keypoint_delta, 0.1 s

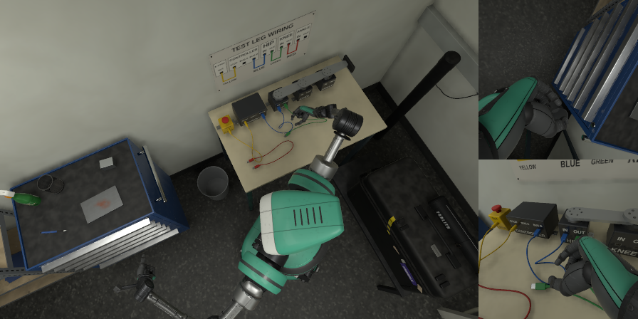R 217 1530 728, -57 74 -36, -48 6 88, 12, tips 15 28 124, 15 66 125, 7 43 74, -10 40 66, -22 39 60. L -530 1427 -2, -19 45 87, 25 -84 49, 13, tips 15 -27 124, 15 -67 125, 6 -43 74, -10 -40 66, -22 -39 60. Base. Camera 1620, -6 95 32, 100 6 0

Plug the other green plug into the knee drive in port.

R493500486519518508508511512t500500500i500500500m500500500l500500500 L500500500t500500500i500500500m500500500r500500500l500500500 B500500500
